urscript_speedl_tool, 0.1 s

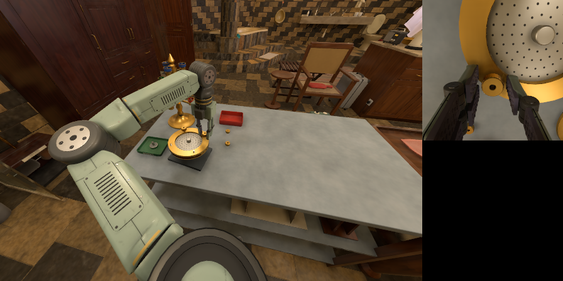R -28 406 474, 0 100 0, -92 0 40, 33. Base. Head -3 44. Camera 525, 0 69 72, 100 0 0

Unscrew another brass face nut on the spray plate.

speedl(in_tool([0.000, 0.000, 0.000, 0.00, 0.00, 2.23]), a=5)
rq_move(186)
set_base([0.000, 0.000, 0.00])
set_head([0.00, 0.00])
